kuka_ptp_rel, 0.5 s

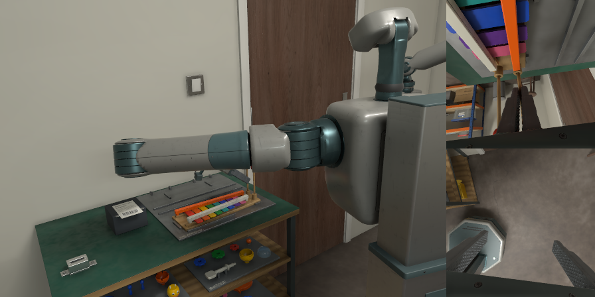R joints -16 128 14 126 119 -66 40, 437 -393 1032, 0 0 -100, 0 -100 0, 128. L joints 84 73 -100 119 -65 35 -47, 534 234 893, 23 -73 -64, 95 30 0, 5. Torso joints 647. Base. Camera -678 619 1421, 93 -23 -30, -26 -96 -6

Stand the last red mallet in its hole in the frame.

L: PTP_REL {A1 -1.00, A2 -0.16, A3 -0.28, A4 -0.30, A5 -0.36, A6 -1.00, A7 -0.25}
L: GRIP(0.4)
